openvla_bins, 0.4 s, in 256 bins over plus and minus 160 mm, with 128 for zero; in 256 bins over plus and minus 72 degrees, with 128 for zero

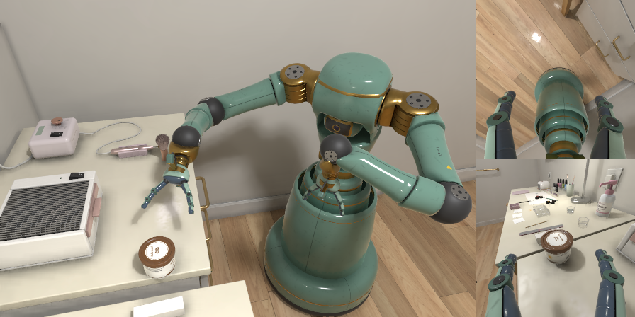R -144 100 700, -14 83 -54, -99 -10 11, 83, tips 0 -50 96, 0 49 97. L 213 116 855, 0 80 61, -84 -33 43, 83, tips 0 50 96, 0 -49 97. Camera 1335, 1 -80 -60

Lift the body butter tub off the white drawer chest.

128 139 137 128 128 128 255 128 128 128 128 128 128 128 139 137 128 128 128 255 128 128 128 128 128 128
